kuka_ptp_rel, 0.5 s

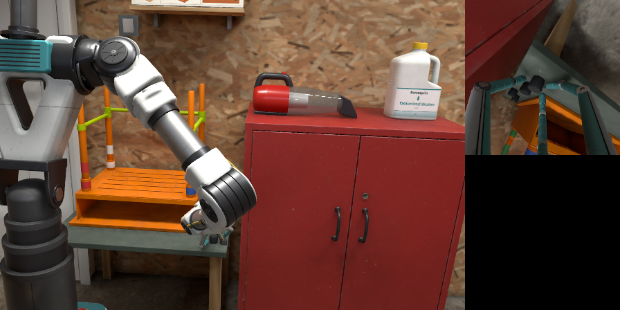R joints -25 44 -12 108 -3 -21 -48, 452 -371 471, 69 10 -72, -15 99 0, 39, tips 0 -47 200, 13 8 199, -14 8 200. Torso joints 205. Base. Camera -821 -520 1154, 96 6 -28, 7 -100 3

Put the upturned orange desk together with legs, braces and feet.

GRIP(3.7)
SET_thumb({thumb_x 0.0, thumb_y 29.8, thumb_z -2.8})
SET_index({index_x -19.8, index_y -11.4, index_z -6.3})
SET_middle({middle_x 20.4, middle_y -12.1, middle_z -6.2})
